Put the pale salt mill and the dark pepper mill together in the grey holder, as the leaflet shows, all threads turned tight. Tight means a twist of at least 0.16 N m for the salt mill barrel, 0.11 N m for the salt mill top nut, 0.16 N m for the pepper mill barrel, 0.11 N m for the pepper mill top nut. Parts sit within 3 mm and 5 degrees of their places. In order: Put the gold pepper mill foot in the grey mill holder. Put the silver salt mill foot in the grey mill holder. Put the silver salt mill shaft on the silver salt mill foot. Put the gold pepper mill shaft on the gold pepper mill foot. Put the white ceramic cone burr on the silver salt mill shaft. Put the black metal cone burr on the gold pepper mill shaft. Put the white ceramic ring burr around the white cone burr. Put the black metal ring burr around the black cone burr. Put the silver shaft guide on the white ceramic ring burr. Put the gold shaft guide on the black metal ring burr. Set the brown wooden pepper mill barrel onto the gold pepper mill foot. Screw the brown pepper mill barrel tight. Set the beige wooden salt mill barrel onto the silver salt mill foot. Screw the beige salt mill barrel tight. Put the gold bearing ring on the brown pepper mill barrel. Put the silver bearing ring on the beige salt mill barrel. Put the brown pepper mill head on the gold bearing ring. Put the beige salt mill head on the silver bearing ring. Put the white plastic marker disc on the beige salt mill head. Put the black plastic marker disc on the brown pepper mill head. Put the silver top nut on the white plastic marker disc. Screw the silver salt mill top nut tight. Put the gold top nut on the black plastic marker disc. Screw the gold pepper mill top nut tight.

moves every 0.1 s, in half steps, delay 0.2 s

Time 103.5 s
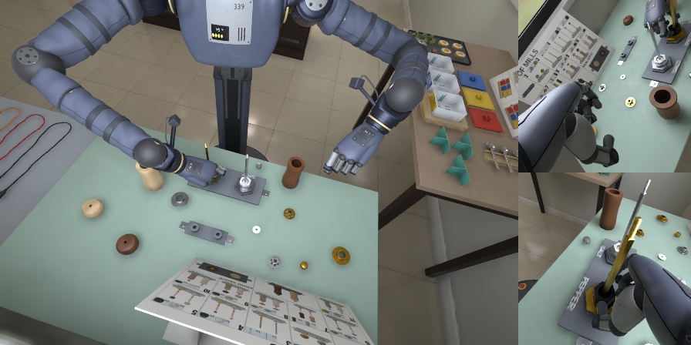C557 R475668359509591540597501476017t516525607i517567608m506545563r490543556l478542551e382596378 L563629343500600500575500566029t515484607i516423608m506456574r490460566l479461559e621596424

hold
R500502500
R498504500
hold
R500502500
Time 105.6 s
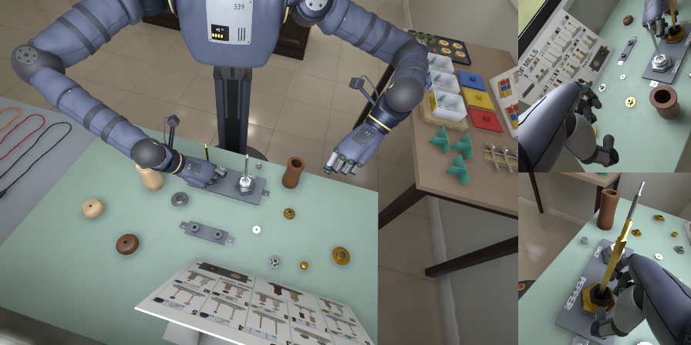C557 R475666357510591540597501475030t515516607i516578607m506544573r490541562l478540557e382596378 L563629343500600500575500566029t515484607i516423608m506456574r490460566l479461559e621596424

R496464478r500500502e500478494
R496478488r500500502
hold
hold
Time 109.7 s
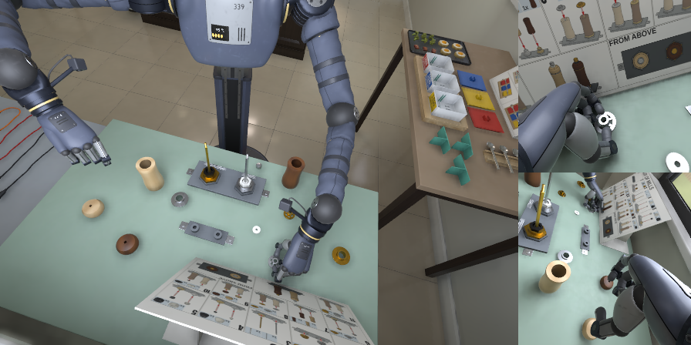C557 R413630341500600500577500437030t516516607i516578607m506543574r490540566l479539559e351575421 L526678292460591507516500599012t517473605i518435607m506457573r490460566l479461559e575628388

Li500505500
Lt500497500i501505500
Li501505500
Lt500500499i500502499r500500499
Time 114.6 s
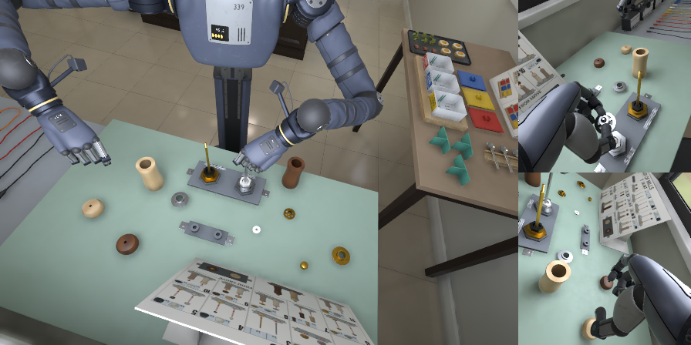C557 R413630341500600500577500437030t516516607i516578607m506543574r490540566l479539559e351575421 L503637351473591531576500565005t518468606i518441608m506456566r490458558l479459553e593623397

hold
hold
L500516500
L500534500
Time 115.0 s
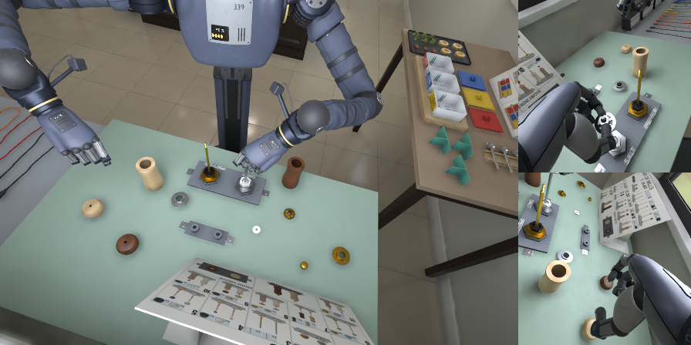C557 R413630341500600500577500437030t516516607i516578607m506543574r490540566l479539559e351575421 L503637351473591531576500565005t518468606i518441608m506456566r490458558l479459553e593623397

L500552500
L500564500
L500568500
L500568500
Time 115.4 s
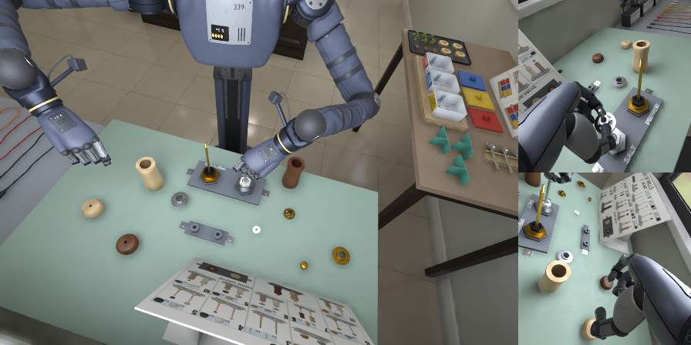C557 R413630341500600500577500437030t516516607i516578607m506543574r490540566l479539559e351575421 L503646350473591531576500565005t518468606i518441608m506456566r490458558l479459553e593625400

L500566500
L500560502
L500548500
L500534500
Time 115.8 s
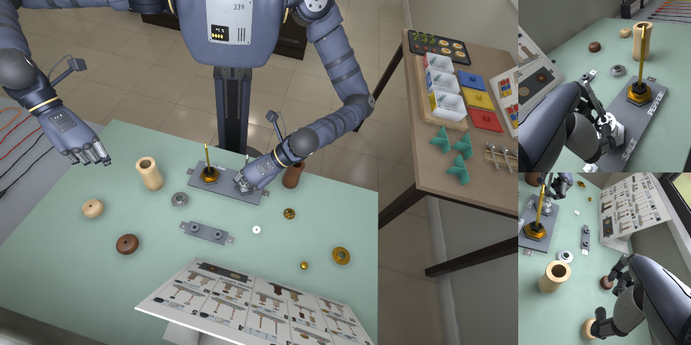C557 R413630341500600500577500437030t516516607i516578607m506543574r490540566l479539559e351575421 L503660350473591531576500565005t518468606i518441608m506456566r490458558l479459553e592630404

L500516500
hold
hold
L500500500500502500500t499499500m500500501r500500501l500500501
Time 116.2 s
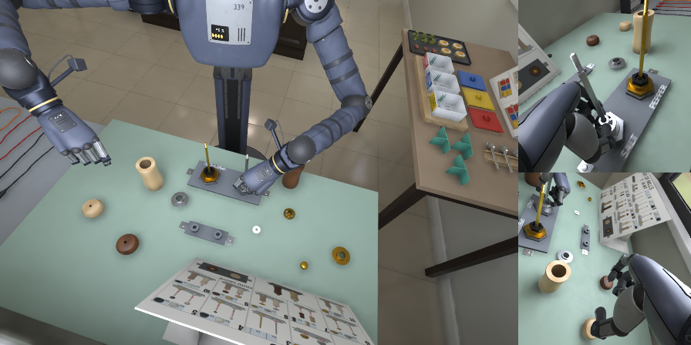C557 R413630341500600500577500437030t516516607i516578607m506543574r490540566l479539559e351575421 L503666350473591531576500565005t518468606i518441608m506456566r490458558l479459553e591632406

Lt500499500i500501500
L500500500500500500500t500501500i500499500m500500499r500500499l500500499
Lt500503501i500498500m500500499r500500499l500500499
Lt500504500i500497500
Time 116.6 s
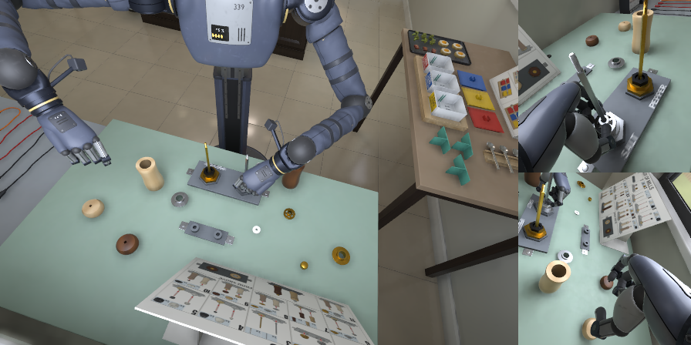C557 R413630341500600500577500437030t516516607i516578607m506543574r490540566l479539559e351575421 L503666350473591531576500565005t518468606i518441608m506456566r490458559l478459554e591632406

Lt500505500i500496500
Lt499508500i499492500m500501504r500501503l501501502
L502498500t499506500m500500506r500502503l501502503
L506488496t499503500i499495500m500500506r500501506l501501506
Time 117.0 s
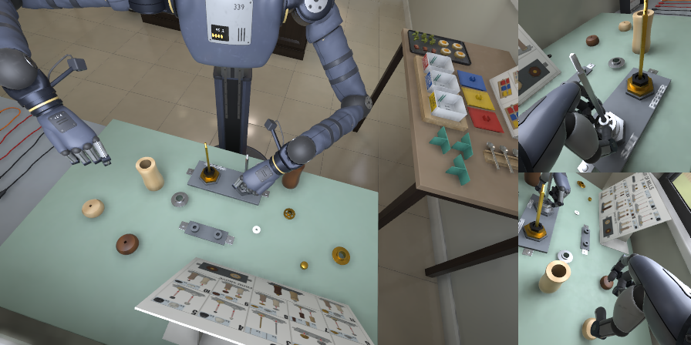C557 R413630341500600500577500437030t516516607i516578607m506543574r490540566l479539559e351575421 L503666350473591531576500565011t518473606i518437608m506456565r490458558l478459553e591632406

L508478490t500499500m500500505
L514466484l500500503
L518456478m500500502r500500502
L518454478m500500501l500500501
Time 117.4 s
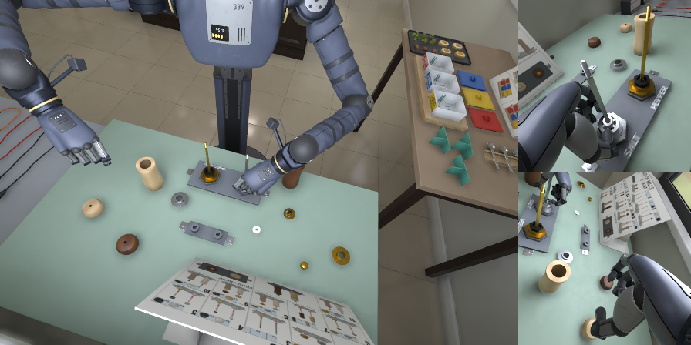C557 R413630341500600500577500437030t516516607i516578607m506543574r490540566l479539559e351575421 L505663349473591531576500565018t517477606i517431608m506456573r490460564l479461558e592631405

L514464482
L508478490
hold
hold
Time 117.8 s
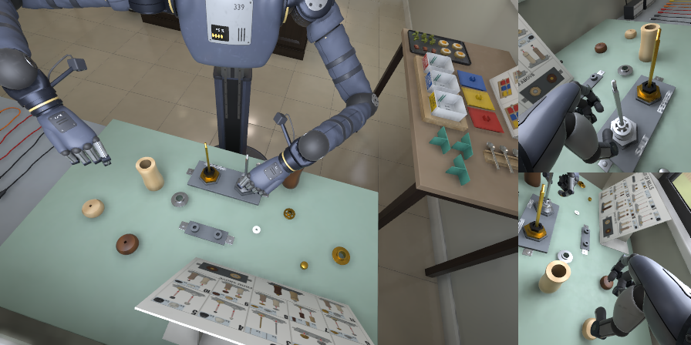C557 R413630341500600500577500437030t516516607i516578607m506543574r490540566l479539559e351575421 L508655345473591531576500565017t517476606i517431608m506457574r490460566l479461559e593627402

hold
Le512482494
Le526460486
Le530448480
Le528444480
